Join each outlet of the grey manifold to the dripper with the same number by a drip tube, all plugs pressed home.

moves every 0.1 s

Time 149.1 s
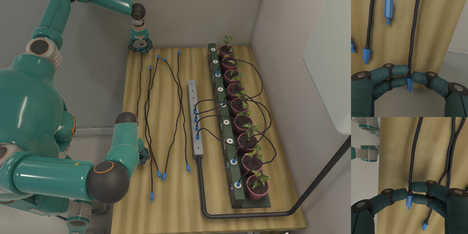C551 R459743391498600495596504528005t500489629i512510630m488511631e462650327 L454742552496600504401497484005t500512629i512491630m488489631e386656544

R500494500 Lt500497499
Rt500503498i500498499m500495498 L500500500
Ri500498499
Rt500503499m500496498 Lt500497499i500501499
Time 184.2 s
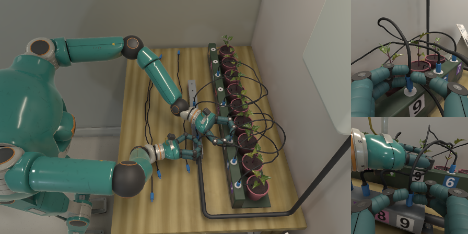C551 R522735408596506527528484405003t500490628i512509630m488511631e468676342 L550722406582505443443514419003t500510628i512491630m488489631e456684486

L501512501
hold
L499511501
hold
hold
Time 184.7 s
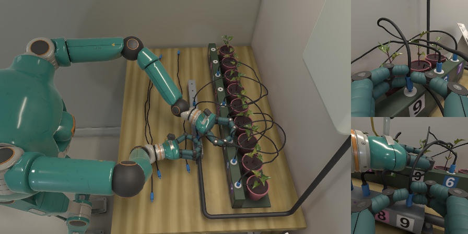C551 R522735408596506527528484405003t500490628i512509630m488511631e468676342 L551723406582505443443514419003t500510628i512491630m488489631e456684486

L499504501e500505499
L500498500e500501499
L501498499
hold
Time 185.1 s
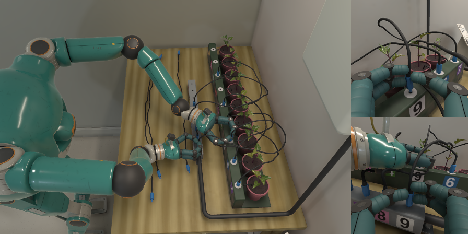C551 R522735408596506527528484405003t500490628i512509630m488511631e468676342 L551722406582505443443514419003t500510628i512491630m488489631e456683486

L501503500
L501505500
L501506499
L502505499
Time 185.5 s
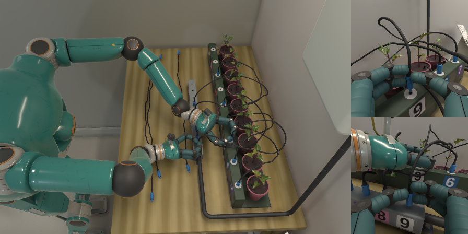C551 R522735408596506527528484405003t500490628i512509630m488511631e468676342 L551722406582504443443514419003t500510628i512491630m488489631e456684485

L501505501
L500506503
L498506503
L496507502
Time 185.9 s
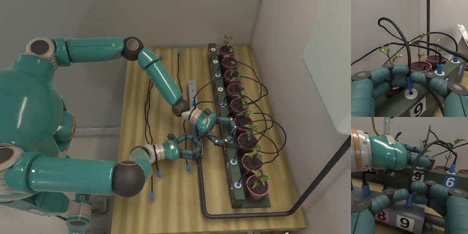C551 R522735408596506527528484405003t500490628i512509630m488511631e468676342 L551722406582504443443514419003t500510628i512491630m488489631e456684485

L497507499
L498508497
L500511499
L500514501
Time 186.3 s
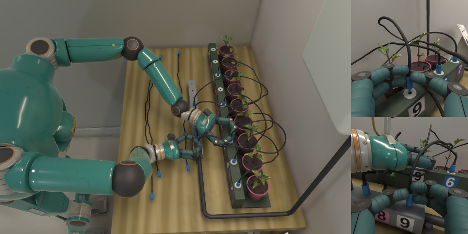C551 R522735408596506527528484405003t500490628i512509630m488511631e468676342 L551722406582504443443515419003t500510628i512491630m488489631e456684485

hold
L499514501
hold
hold
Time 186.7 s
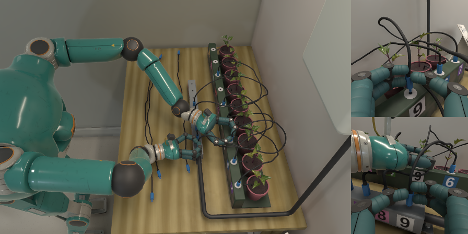C551 R522735408596506527528484405003t500490628i512509629m488511631e468676342 L551722406582504443443514419003t500510628i512491630m488489631e456684485

L499506500
L500499500
L500498500500500501500
L500498500502500503500
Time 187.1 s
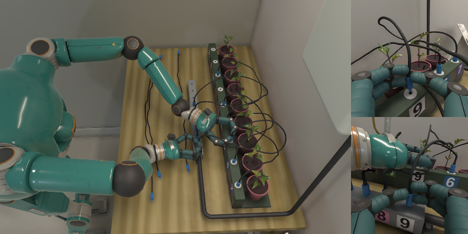C551 R522735408596506527528484405003t500490628i512509630m488511631e468676342 L551722406582506443442514419003t500510628i512491630m488489631e456683486

L500500500502500502500
L500503500
L500505500
L501504500
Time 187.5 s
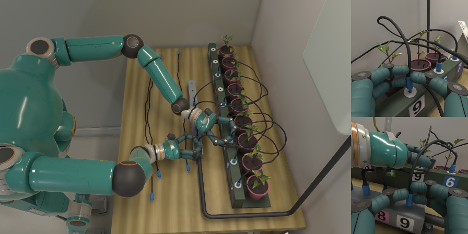C551 R522735408596506527528484405003t500490628i512509630m488511631e468676342 L551722406582509443442514420003t500510628i512491630m488489631e456682486

L500507500e501502497
L500509500
L500509500
hold
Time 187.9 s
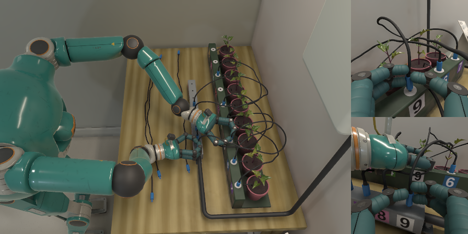C551 R522735408596506527528484405003t500490628i512509630m488511631e468676342 L551723406582508443442514419003t500510628i512491630m488489631e456682485

hold
hold
L500507500
L500508500
R500507499 L500510500
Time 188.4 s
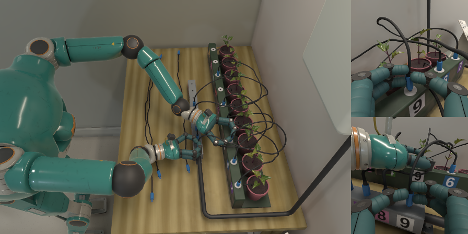C551 R522735408596506527528484405003t500490628i512509630m488511631e468676342 L551723406582509443442514419003t500510628i512491630m488489631e456682485

R500510499 L499513501
R500514499 L499517501
R500518499 L499521500
R500519499 L499522500
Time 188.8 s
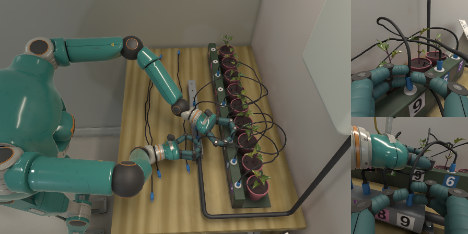C551 R522737408596505527528484405003t500490628i512509630m488511631e468678343 L551724406582509443443514419003t500510628i512491630m488489631e456683484

R501516499 L499523501
R500516499
R500514499 L499520501
R500507499 L499511500
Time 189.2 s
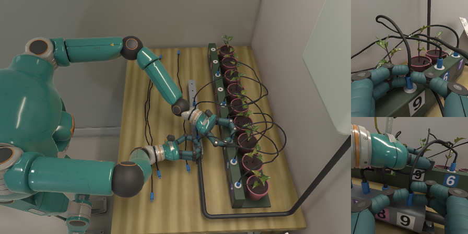C551 R522737408596505527527484405003t500490628i512510630m488511631e468678343 L551725406582511443442514420003t500510628i512491630m488489631e456683484

R500502499 L499505500
R500501499 L499504500
hold
hold
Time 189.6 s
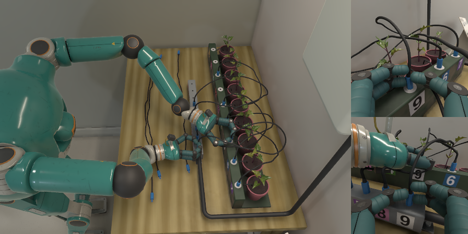C551 R522736408596507527528484405003t500490629i512509630m488511631e468676342 L551725406581512443442514420003t500510628i512491630m488489631e456682485

R500500499t500514490m500485492 L500502500t500486491
R500499499t500508494i500494496m500491495 L500500500t500492495i500506496m500509495
Rt500498499i500503499m500501498 Lt500502499i500497499m500500498
R499499499t500492502i500507501m500506500 L499500501t500508502i500492501m500494500
R494498498t500492501i500508501m500507500 L494499504t500508502i500492501m500494500
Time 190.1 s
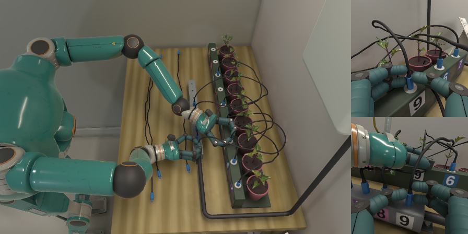C551 R522736407596507527528484405009t500486629i512512630m488512630e468676342 L551724407581511443442514420008t500513628i512487630m488488630e456682486

R488498497t500493501i500506501 L489497507t500507502i500494501m500494500
R485499497t500498500i500503500m500502500 L488490507t500503500i500498500m500498500e497488512
R486498496 L491480506t500500499e497481511
R488498496i500499500 L494475504t500499500e497479509
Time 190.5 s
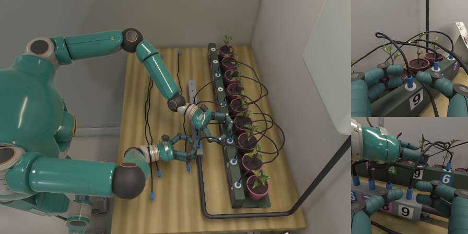C551 R516735406596507527528484405019t500481630i512518630m488517630e468675340 L547719409582509443442514420019t500519629i512482631m488483631e455676491

R490498497t500501500 L496477503t500499500
R494500498 L498486501
hold
hold
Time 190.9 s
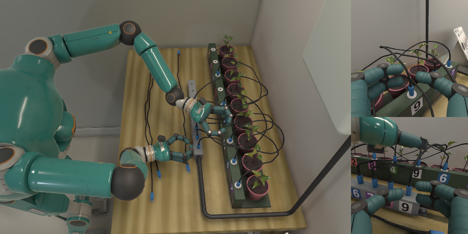C551 R514734405596507527528484405018t500482630i512517631m488517630e468675340 L545713410582509443442514420018t500518629i512483630m488483631e454671492

L500501500
hold
hold
R499501501
hold
hold
R500501500
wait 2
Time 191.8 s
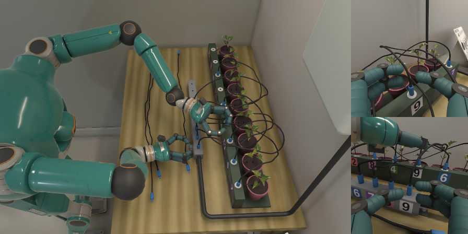C551 R514734405596507527528484405018t500482630i512517631m488517630e468675340 L545713410582509443442514420018t500518629i512483630m488483631e454671493

R491496497 L498485502
R483491495501498501500 L496469504500502500500
R481488493501490507500 L494461507501506499500
R482489493501482513500 L493463511502510498500
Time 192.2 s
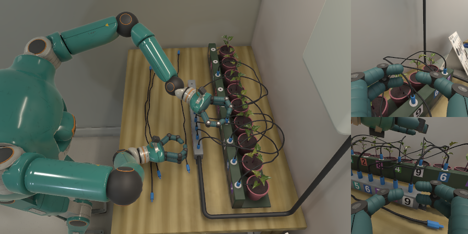C551 R507731403592514537538487409018t500482630i512517631m488517630e467670335 L543700412578509438438516423018t500518629i512483630m488483631e452665497

R482489492501479515500 L492463515504510497500
R482490492499477514500e477467449 L490465519507509497500
R482491492497476512500e473476448 L487463524511508498500
R482492492496475510500 L484466530514506499500
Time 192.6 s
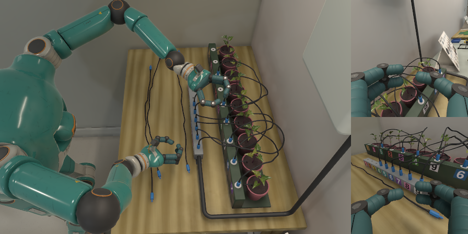C551 R498727401570531564569497427018t500482630i512517631m488517630e458656313 L538684422570515430429527435018t500518629i512483630m488483631e444659509

R483494491494475508500e472481463 L480470537516504499500
R486494491492476506500 L478470543518503500500
R487498491489477504500 L476478549520502502500
R489499491488479502500 L475485552521501503500
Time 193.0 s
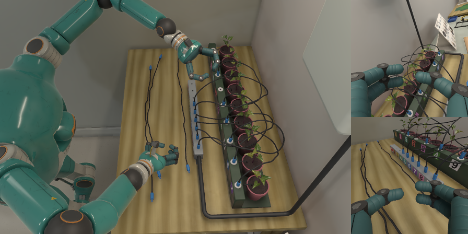C551 R492725398545543578588496452018t500482630i512517631m488517630e447650299 L530674439568532434427542446018t500518629i512483630m488483631e430650522

R491499491488481501500 L474491553520500504500
R493500491487484499500 L474496553519500506500
R495501490486486498500 L475500554519500507500
R495501492486486498500 L475504554518500507500
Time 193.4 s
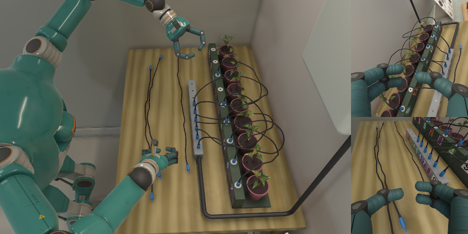C551 R488725394525558577597488477018t500482630i512517631m488517630e441656291 L518672463565554447424551459018t500518629i512483630m488483631e415646531

R495502493486488498500 L476508554517500507500
R495502493487489497500 L476510554516501508500
R496502493486490497500 L477514554515501508500e479499508
R497502492486490497500 L477517553515501509500
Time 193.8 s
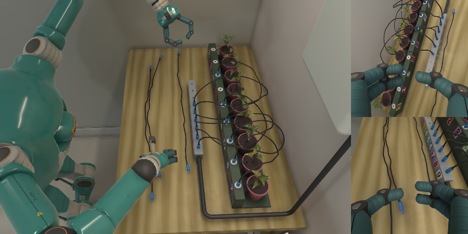C551 R486726390514574565598481500018t500482630i512517631m488517630e442654292 L506678491556574463417550474018t500518629i512483630m488483631e404647536

R497502493486491498500 L477518552514502509500
R498503493485492498500 L478520551513503509500
R498504493485493498500 L478523551513503509500
R498504493485493498500 L479526550513503510500
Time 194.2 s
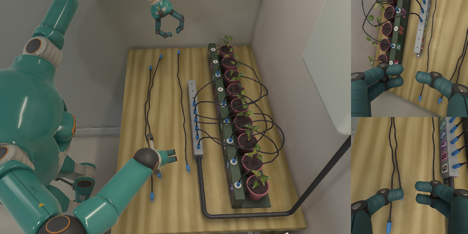C551 R485728386510585551597480514018t500482630i512517631m488517630e444650296 L497686511546585475411544486018t500518629i512483630m488483631e398649539

R499505493485493498500 L480529548512505510500
R499505494485494499500e509488518 L481531547511506510500
R499506494485494499500e510489520 L481534546511506511500
R499507494485494499500e510490520 L482536544511508511500
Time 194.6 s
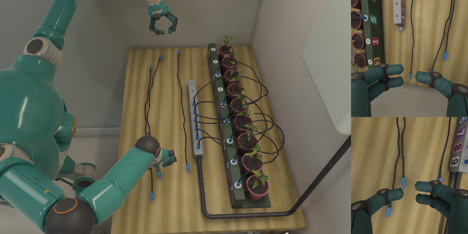C551 R484731382507595529594484530018t500482630i512517631m488517630e448645304 L487702535528595489404529502018t500518629i512483630m488483631e396652541

R500508494485494500500 L483541540511510511500
R500509495485494502500 L485545537510511512500
R500511496485494502500 L488547531509512512500
R500511497486494502500 L491547524508512511500e519506496
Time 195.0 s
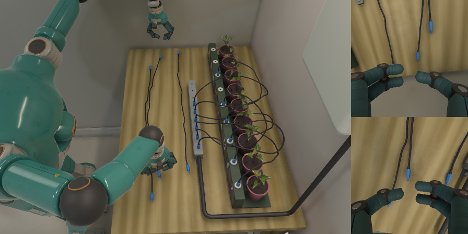C551 R484734380504599510591492540018t500482630i512517631m488517630e453643313 L481719549512599498403512520018t500518629i512483630m488483631e400654540

R500511498489494503500 L494543516506512510500
R501510499492495503500 L497535510505511508500
R500508500494497502500 L498528505503509506500
R499506500496498502500 L499520502502506504500
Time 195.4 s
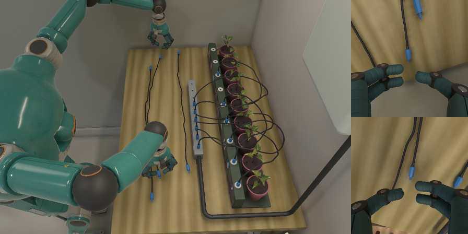C551 R484739379500600496588502547018t500482630i512517631m488517630e457644321 L479735554500600504407498536018t500518629i512483630m488483631e408658538

R500503500498499501500 L500510500501503502500
L500503500
hold
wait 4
R500499500
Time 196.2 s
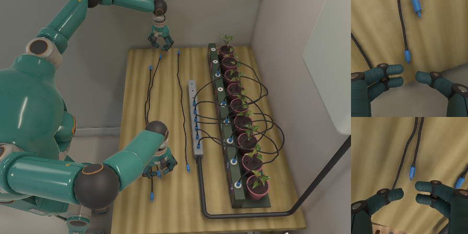C551 R484739379499600495588504548018t500482630i512517631m488517630e458645322 L479738554498600505408496538018t500518629i512483630m488483631e409659538

hold
hold
hold
R498503506 L499503494
R496507512500502500500 L497507488
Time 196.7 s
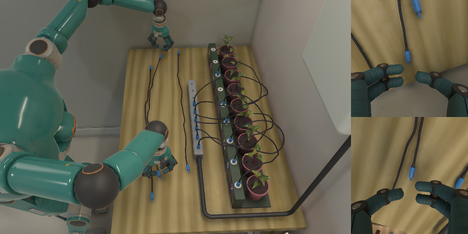C551 R484739379499600495588504548018t500482630i512517631m488517630e458645323 L479738554498600505408496538018t500518629i512483630m488483631e409659538

R496512515500503500500 L496511485
R496515515500503500500e507504518 L496515486
R497516511500503500500 L498516491
R499515506500503500500 L499516495
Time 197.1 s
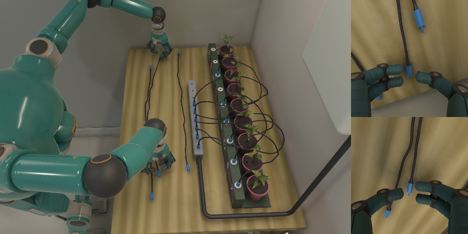C551 R482745386498600494590504544018t500482630i512517631m488517630e461647330 L477744548498600506408496538018t500518629i512483630m488483631e409659538

R500515502 L499515497
R502512501 L500513499
R505507503500498499500 L500512500
R508503504500496500500 L500510500
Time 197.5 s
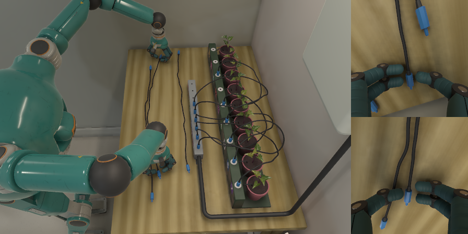C551 R483751387499600494590504543018t500482630i512517631m488517630e463650332 L477751547498600505408496538018t500518629i512483630m488483631e410662538

R505501502500497500500 L500506500
R500502499
R498505499 Li500499502
R500507500
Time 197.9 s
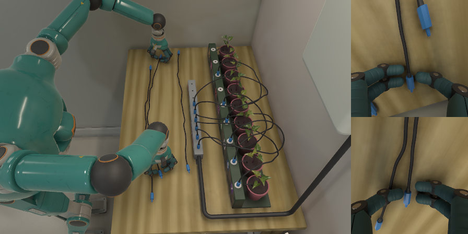C551 R484752387499600494589504546018t500482630i512517631m488517630e463651332 L478751547499600505408497538017t500518629i512484629m488484630e410662538

R500505501 Lm500499501
Ri500501501 Li500499503
hold
Ri500502502m500500501 Li500498503
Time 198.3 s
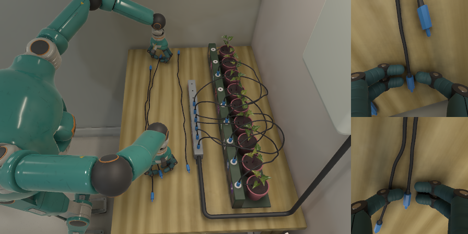C551 R484752387499600495589503546017t500482629i512516629m488517630e463652332 L478751547499600505408497538017t500518629i512484630m488483630e410662538

hold
R498503499500499500500 Lm500499501
R497503498500498501500t500504500i500498502m500496500 Lt500496500i500502502m500504500
Rt500505500i500496501m500495500 Lt500495500i500504501m500505500
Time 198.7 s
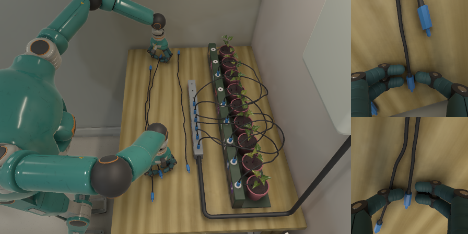C551 R484752387499600495588503547016t500483629i512516630m488516630e463652332 L478751547499600505408497538016t500517629i512484630m488484631e410662538

R498504498m500495500
Rt500504500i500496501m500495500 Lt500496500i500504501m500505500
R499503498499500500500i500496501 Lt500501500i500499501m500500501
Rt500504497i500496499m500496498 Lt500495497i500504499m500505498
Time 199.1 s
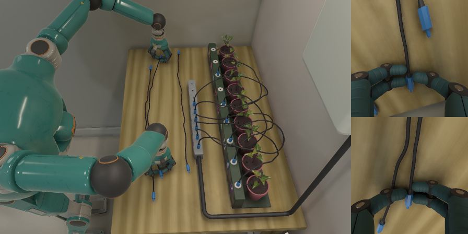C551 R483752387499600495588503547008t500487630i512512630m488511631e463652332 L478751547499600505408497538008t500513630i512488630m488488631e410662538

R499504499t500511493i500491496m500491495 Lt500489493i500509496m500510495
Rt500515490i500488494m500487493 Lt500485490i500513494m500513493
R499502499t500513492i500490495m500488494 L498502501
R499498499i500491496m500489495 L498498501t500488493i500509496
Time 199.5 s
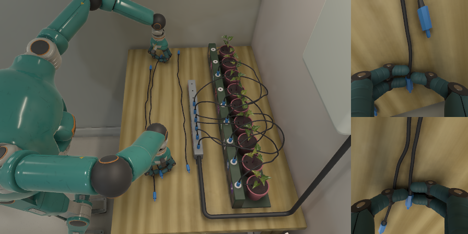C551 R483752387499600495588503547004t500489628i512509629m488511630e463652332 L477751547499600505408497538003t500510627i512492628m488489630e410662538

R499494499t500511493i500492496 L499493501t500489494m500511494
R500487500t500510494i500492496m500490495 L500487500t500491495i500506497m500510495
R500483500t500509495i500493497m500491496 L500482500t500494497i500504498m500508497
R500478499t500508495i500494497 L500477500t500497500i500501500m500505499
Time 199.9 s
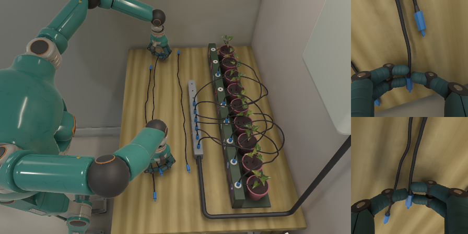C551 R483746387499600494588503547004t500489628i512510629m488511630e462649331 L477745547498600505408496538004t500511628i512491630m488488631e409660539

R500475500t500508496i500494498m500492497e493484495 L501475500t500498499
R500483500t500507496 L500484500e497492499
Rt500507497i500495498m500493497 L500495500t500497499
R500500500t500506497 Lt500497499i500502499m500504498
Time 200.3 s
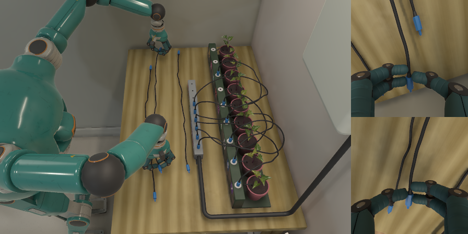C551 R483741387499600494588504547005t500489629i512510630m488511631e460645329 L477739547498600505408496538005t500512629i512490630m488489632e407658539

Ri500496498
Rt500505497m500494497
hold
Ri500497498 Lt500497499
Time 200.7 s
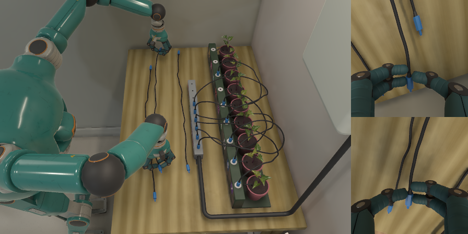C551 R483740387499600494588504547005t500488629i512510630m488511631e460645329 L477739547498600505408496538006t500512629i512490630m488489632e407658539

Rt500505498m500495498
hold
R500500499 L500500499500501500500
R499500496 L502500497 B501501503
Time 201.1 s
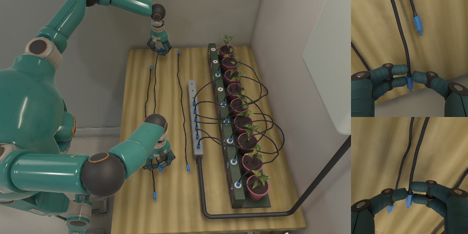C551 R483740386499600494588504547005t500488630i512510630m488511631e460645329 L477739547498600505408496539006t500512630i512490630m488489632e407658539

R498501493500501500500t500504497 L505500494500501500500 B501502506
R497501490500502500500 L507500491500502500500 B502502508
R496500487500502500500 L508500488500502500500 B503503510
R496500484500503500500 L510500484500503500500 B503504513
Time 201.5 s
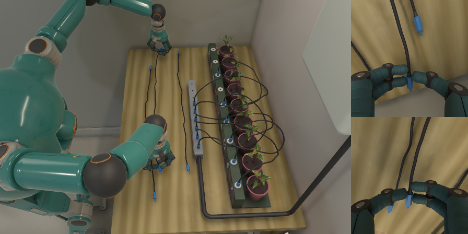C551 R483741386499600494588503547005t500488629i512510630m488511631e462645329 L478739547498600506408496539006t500512630i512490630m488489632e408658540

R495500482500504500500t500505497 L513501482500504500500 B503505516
R493500480500503500500i500496498m500494497 L514500480500504500500 B504505518
R493500478500504500500e491494482 L514500478500503500500 B505506519
R493500476500504501500e490494480 L516500477500504500500 B505506520
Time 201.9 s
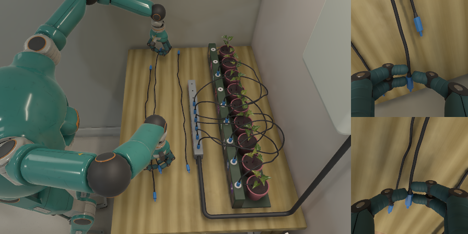C551 R483741386499600495588503547005t500488629i512510630m488511631e464643329 L478739546498600506408496539006t500512630i512490630m488489632e407658542

R493500475500504500500 L517500476500505500500 B505507521
R492501474499505500500 L516501475500504500500 B505507522
R491500473499505500500 L517500474499504499500 B505507523
R492500473500504500500 L517500474499505500500 B505507523
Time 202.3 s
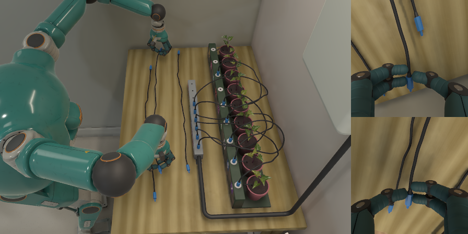C551 R483741386499600494588503547005t500488629i512510630m488511631e467643328 L478739547499600505408497539006t500512630i512490630m488489632e407658545

R492500474500504500500 L517500474500505500500 B506507522
R492500475500504500500 L517500475500504500500e518499491 B505506522
R493500476500504501500 L516501476500504500500e517497491 B505506521
R493500477500504501500 L514500478500504500500 B505506519
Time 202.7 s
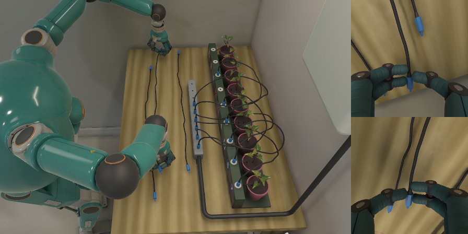C551 R483741386499600495588504547005t500488629i512510630m488511631e468643327 L478740546498600506408496539006t500512630i512490630m488489632e407658547

R493500479499504500500 L513501480500504500500 B504505517
R495500482499503500500 L513499483500503500500 B503505516
R495500485500503500500 L510499484500502500500 B503504514
R496500487 L508500487500502500500 B503503511
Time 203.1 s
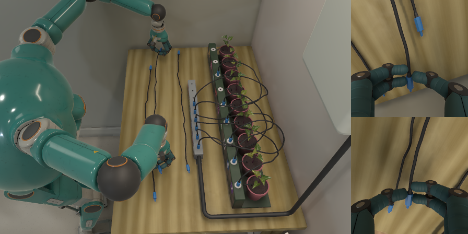C551 R483741386499600494588504547005t500488629i512510630m488511631e469644327 L478739546498600506408496539006t500512630i512490630m488489632e407659549

R497500490500502500500 L506500490500502500500 B502503508
R498500493 L505500494 B501502506
L502500497
R500500499
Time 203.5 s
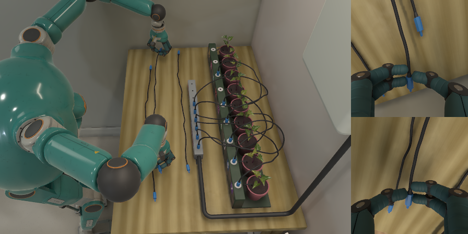C551 R483740386499600494588504547005t500488629i512510630m488511631e469645326 L478740547498600506408496539006t500512630i512490630m488489632e407659550

hold
hold
hold
L500500500
R501498500 L501498500500499500500
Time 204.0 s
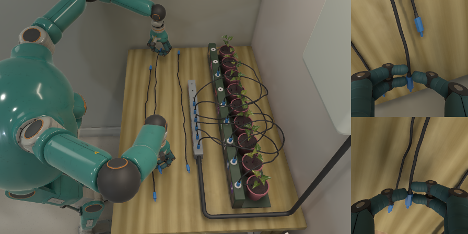C551 R483741386499600494588504547005t500488629i512510630m488511631e469645326 L478740546498600506408496539006t500512630i512490630m488489632e407659550

R505492500503503501500 L505492500500495498500
R509485500506506502500e490507484 L509484500500490496500
R513477500509509504500 L513476500500485494500
R517471500512512505500 L516470500500481492500
